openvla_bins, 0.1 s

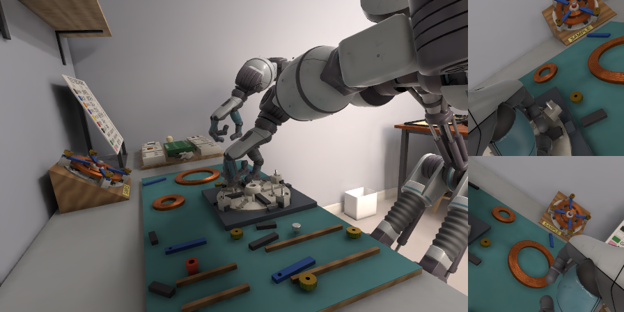R -26 -56 1000, 9 96 25, -95 16 -27, 11, tips 24 36 133, 26 80 135, 9 54 92. L 28 83 770, 8 96 26, 92 -17 34, 1, tips 24 -42 134, 27 -70 135, 9 -56 79. Base. Camera 313, -9 -97 -25

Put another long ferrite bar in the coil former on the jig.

128 128 128 128 128 128 24 128 128 128 128 128 128 128 128 128 128 128 128 127 135 130 0 128 128 128 128 128 128 128 128 128 128 128 128
